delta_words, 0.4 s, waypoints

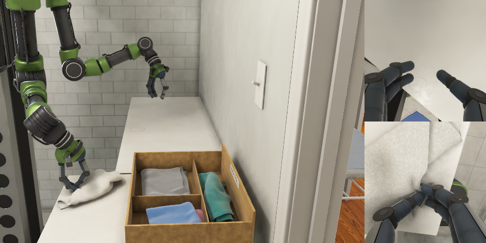R -338 584 1065, 3 100 0, -95 2 -31, 0, tips 0 -8 144, 12 2 146, -12 3 146. L -110 459 1730, 3 100 -2, 76 -4 -65, 36, tips 0 27 145, 12 -26 147, -12 -26 147. Base. Camera 602, 0 32 95, 100 -1 0

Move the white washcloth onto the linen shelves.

R right 2 up 19 near 1 tipaway 1t500528482i500477486m500477487 L right 0 open 1t500500500i500500500m500500500 B500500500
